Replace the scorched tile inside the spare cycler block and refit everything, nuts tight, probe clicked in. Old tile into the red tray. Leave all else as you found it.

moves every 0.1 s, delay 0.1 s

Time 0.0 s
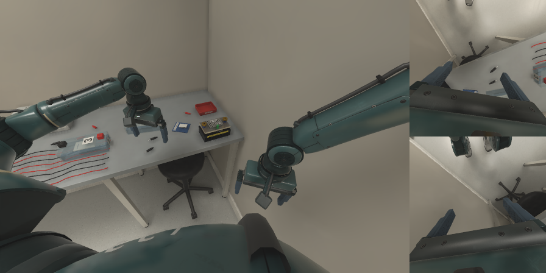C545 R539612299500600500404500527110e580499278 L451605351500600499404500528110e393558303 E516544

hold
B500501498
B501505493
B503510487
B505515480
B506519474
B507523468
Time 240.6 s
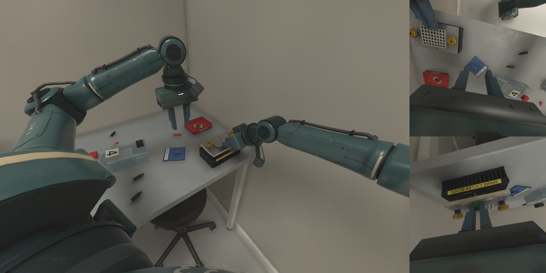C538 R520595365457569558419500441010e581542270 L481572356500600500416500445035e415543331 E536537

R500522499
R500524499
R500526499
R501528499
R500502502499500500500
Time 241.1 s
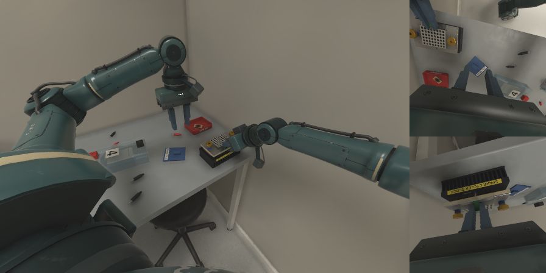C538 R520595365457568559419500441010e582543270 L481572356500600500416500445035e415543331 E536537

hold
R500502502
hold
hold
hold
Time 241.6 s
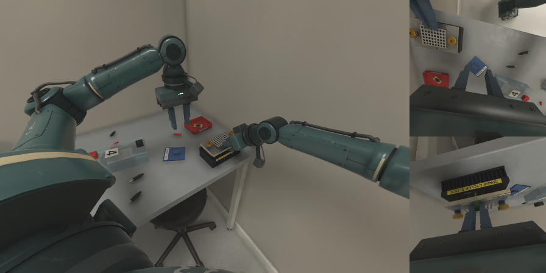C538 R520595364456568559419500441010e582543269 L481572356500600500416500445035e415543331 E536537

R500500502
R500498502
R500496502
R500494502
R500500501
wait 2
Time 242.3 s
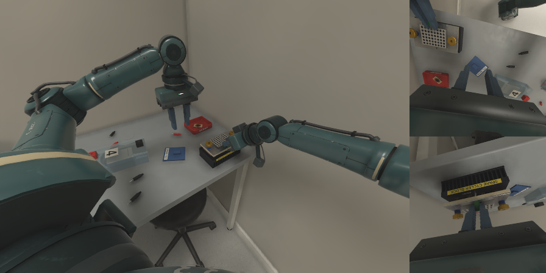C538 R520595364457569558419499441010e582543269 L481572355500600500416500445035e415543330 E536537

hold
hold
hold
R500500501501500500516
hold
hold
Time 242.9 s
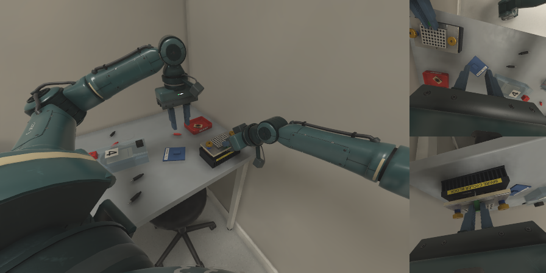C538 R520595364457568559419500441017e582543269 L481572355500600500416500445035e415543330 E536537

R500501500
R500497500
R500489500
R500479499
R500470495
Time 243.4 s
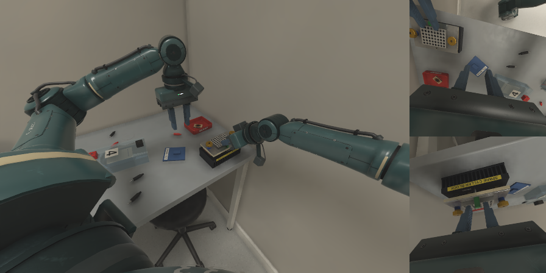C538 R520592364457568559419500441026e582542269 L481572355500600500416500445035e415543330 E536537

R498467486500500500504
R496472473e516468487
R494478462500500500506e517464484
R494481457e517462480
R494483455499500500504e514464479
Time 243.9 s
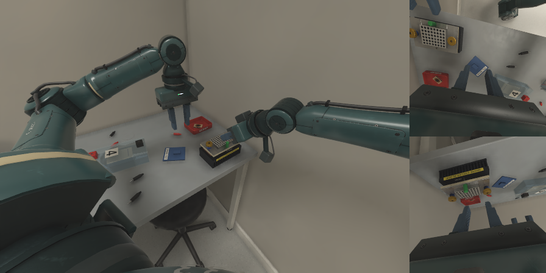C538 R518577351457568560419501441035e588527263 L481572355500600500416500445035e415543330 E536537

R494485457e511470480
R494487464e509477483
R495490475e506484488
R497494485e504491492
R499498493e502497496
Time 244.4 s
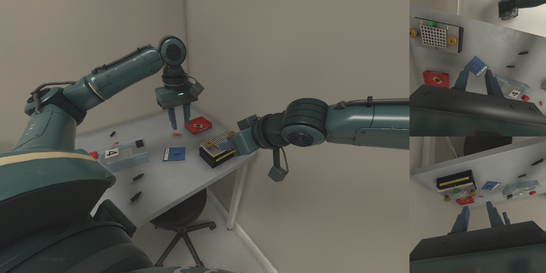C538 R516571333457568559419501441039e594513254 L481572356500600500416500445035e415543331 E536537

Re501500499
hold
hold
hold
L500500500
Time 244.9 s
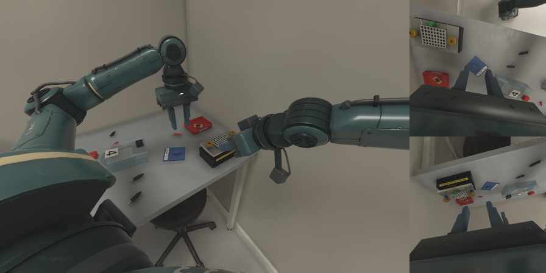C538 R516570332457568559419501441039e594512253 L481572355500600500416500445035e415543330 E536537

hold
hold
hold
hold
hold
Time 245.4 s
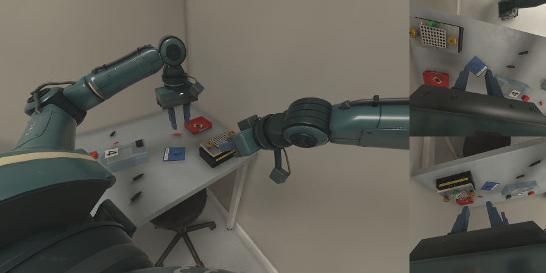C538 R516570332457568559419500441039e594512253 L481572355500600500416500445035e415543330 E536537

done
